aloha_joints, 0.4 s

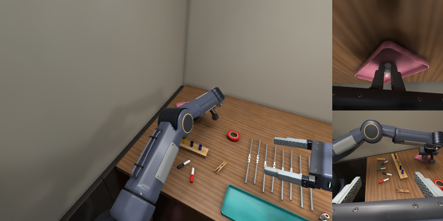R joints -12 17 -8 102 55 69 70, 436 -26 1061, 1 92 -38, 100 -2 -1, 110. L joints 3 71 3 31 119 -73 -91, 719 368 820, 14 58 -80, -97 24 0, 12. Torso joints 423. Camera 43 50 1447, 62 45 -64, 58 -81 0
[0.057, 1.248, 0.060, 0.543, 2.071, -1.282, -1.593, 0.11, -0.201, 0.299, -0.145, 1.774, 0.956, 1.203, 1.227, 1.00, 0.423]

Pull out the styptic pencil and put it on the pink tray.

[0.057, 1.250, 0.060, 0.539, 2.072, -1.284, -1.595, 0.30, -0.201, 0.299, -0.145, 1.774, 0.956, 1.203, 1.227, 1.00, 0.423]
